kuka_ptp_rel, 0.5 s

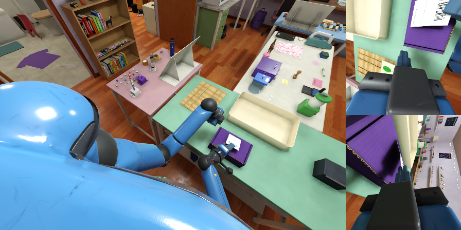R joints -40 -11 105 -67 -73 -19, 479 -139 132, 81 -47 -35, 37 -6 93, 0. L joints -21 18 98 13 -89 -79, 574 -25 168, 33 -37 -87, -90 14 -41, 0. Torso joints 704. Base. Head 28 56. Camera 93 33 838, 49 26 -83, 47 -88 0

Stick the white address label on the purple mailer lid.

R: PTP_REL {A1 -1.03, A2 0.03, A3 -5.83, A4 -2.00, A5 1.15, A6 6.13}
R: GRIP(12.3)
L: PTP_REL {A1 -0.01, A2 0.02, A3 -0.05, A4 -0.01, A5 0.02, A6 0.00}
